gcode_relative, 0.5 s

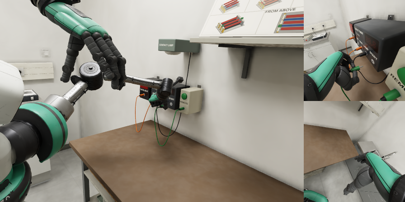R 361 50 463, 0 0 -100, 100 0 0, 96, tips 15 -12 123, 21 106 124, 4 106 125, -13 107 122, -28 104 102. L 407 709 209, 18 43 -88, 78 -61 -14, 2, tips 18 -34 107, 19 -57 108, 6 -45 65, -10 -42 57, -22 -41 52. Base. Camera 554 -296 531, -19 94 -27, 98 21 5

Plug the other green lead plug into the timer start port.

T2 G91 G1 X14.3 Y22.3 Z1.1 A0.0 B0.0 C-0.5 S0.0
T2 M100 (ring) 0.2 0.0 1.2
T2 M100 (little) 0.7 1.0 0.7
